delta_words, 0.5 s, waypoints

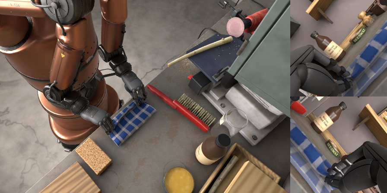R -71 722 263, 49 82 -30, 70 -57 -43, 0, tips 13 27 104, 18 39 104, 3 37 105, -11 38 102. L 20 722 365, 35 82 -46, -51 57 64, 0, tips 13 -26 104, 18 -39 105, 4 -38 105, -11 -38 102. Camera 1630, 5 88 47, 100 -6 0

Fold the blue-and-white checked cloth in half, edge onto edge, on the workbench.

R left 1 up 15 away 1t501511497i499493497m501497498r500500500 L left 2 up 15 away 1 close 1t501490497i499507497m500504498r500499500
